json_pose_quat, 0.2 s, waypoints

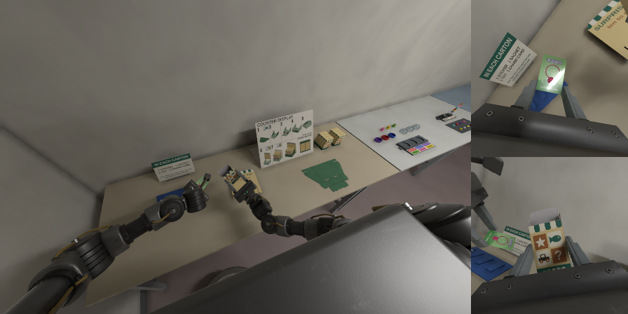R 542 -160 984, 89 38 25, 23 -84 48, 60. L 552 15 954, 67 -4 -74, -66 -49 -57, 50. Base. Camera 123 -27 1634, 62 -22 -75, -34 -94 0
{"right": {"position": [0.542, -0.160, 0.984], "rotation": [0.045, 0.548, 0.275, 0.788], "gripper": 0.060}, "left": {"position": [0.552, 0.015, 0.954], "rotation": [0.164, -0.801, 0.479, -0.319], "gripper": 0.050}, "base": [0.000, 0.000, 0.000]}

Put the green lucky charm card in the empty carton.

{"right": {"gripper": 0.058}, "left": {"position": [0.542, 0.005, 0.986], "rotation": [0.233, -0.686, 0.619, -0.305], "gripper": 0.048}}
